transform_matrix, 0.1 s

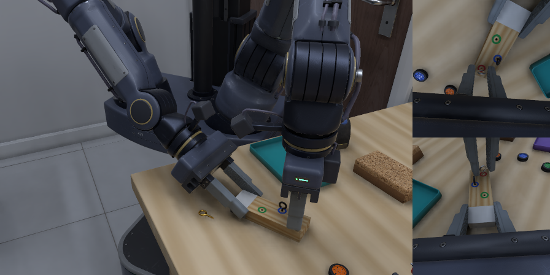R 406 297 18, 13 86 -50, 99 -14 1, 39. L 427 380 40, 0 0 -100, -98 -17 0, 20. Camera 867 448 432, -77 -37 -52, -44 90 0
right matrix: 0.066 0.990 0.127 0.406 0.497 -0.143 0.856 0.297 0.865 0.006 -0.501 0.018; gripper: 0.039
left matrix: 0.175 -0.985 -0.001 0.427 -0.985 -0.175 0.001 0.380 -0.001 0.001 -1.000 0.040; gripper: 0.020

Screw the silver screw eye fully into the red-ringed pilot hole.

right matrix: 0.066 0.990 0.127 0.406 0.496 -0.143 0.857 0.297 0.866 0.006 -0.500 0.018; gripper: 0.000
left matrix: 0.629 -0.778 -0.003 0.427 -0.778 -0.629 -0.001 0.379 -0.001 0.003 -1.000 0.040
